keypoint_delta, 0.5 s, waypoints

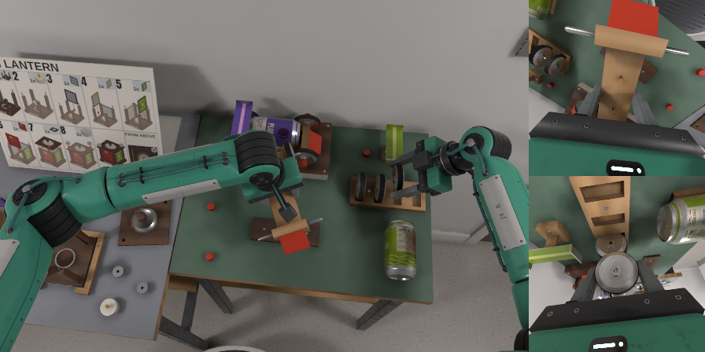R 253 941 421, -62 79 5, -7 1 -100, 64. L -3 890 363, 18 98 5, -95 19 -25, 51. Camera 1046, -4 91 42, 100 4 0

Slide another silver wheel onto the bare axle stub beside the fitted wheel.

R329388484508521449555520472 L500499500509499503490503498
